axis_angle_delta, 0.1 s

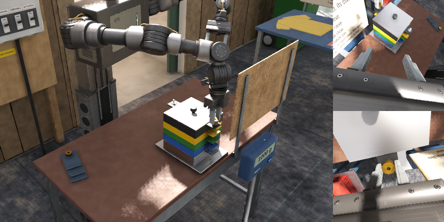R 665 -94 230, 0 0 -100, 17 99 0, 29. L 487 209 399, 20 -67 -71, -96 -28 0, 71. Base. Camera 1163 -1184 1049, -47 69 -55, 82 57 1

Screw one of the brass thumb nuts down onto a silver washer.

right position: 0.0 0.0 -0.2; gripper: 2.3
left position: 0.0 0.0 0.0
